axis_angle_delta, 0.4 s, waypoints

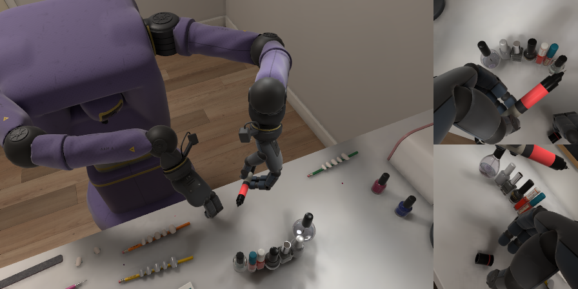R 610 189 798, 0 0 -100, 93 37 0, 36, tips 17 14 106, 26 66 106, 7 66 106. L 639 298 889, -17 -56 -81, -65 -56 52, 9, tips 17 -27 105, 26 -52 106, 7 -52 106. Camera 984 118 1474, -61 19 -77, 37 93 -6

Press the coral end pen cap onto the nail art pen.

right position: 0.3 0.4 -1.7; rotation: 0.01 -0.03 1.00 3.6; gripper: 3.6; thumb: 0.0 0.1 0.0; index: 0.0 0.0 0.0; middle: 0.0 0.0 0.0
left position: 0.0 0.0 0.0; gripper: 0.0; thumb: 0.5 -3.3 -1.6; index: 0.0 2.3 -1.3; middle: 0.0 1.3 -0.6
